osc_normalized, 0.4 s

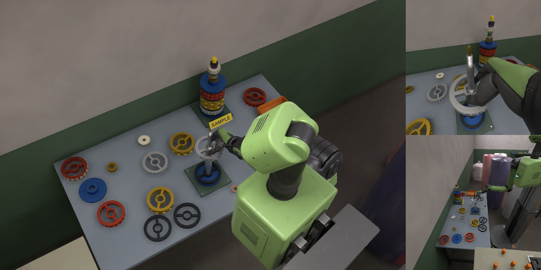R 486 -210 231, 38 39 -84, 71 -70 0, 19, tips 14 24 124, 14 70 125, 6 45 63, -10 43 56. Base. Camera -161 444 1590, 42 -40 -81, -67 -74 2

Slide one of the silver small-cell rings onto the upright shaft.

[0.005, 0.000, -0.137, 0.003, 0.001, 0.004, 0.94, 0.000, 0.000, 0.000, 0.000, 0.000, 0.000, 0.000, 0.000, 0.000, 0.000, 0.000, 0.000, 0.000, 0.000, 0.000]
